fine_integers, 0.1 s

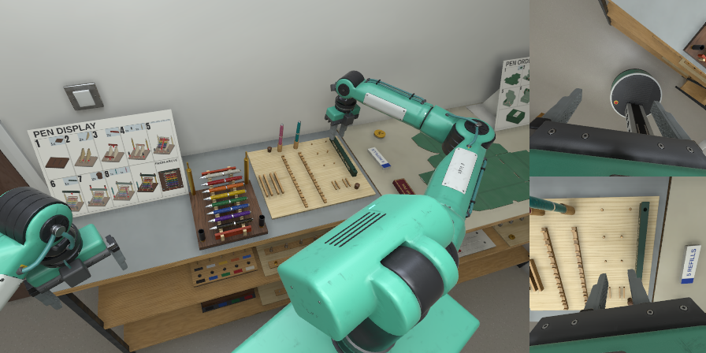R 555 -585 145, 0 0 -100, -22 -98 0, 32. L 426 282 331, 0 0 -100, 0 -100 0, 110. Camera 45 201 915, 50 -44 -75, -63 -78 4
55506,-58504,14547,-31191,3456,10,3192,42567,28153,33059,-31405,-12,24,11000

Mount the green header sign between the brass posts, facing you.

54434,-62574,12311,-30892,5488,24,3191,42576,28150,33065,-31408,-2,26,11000
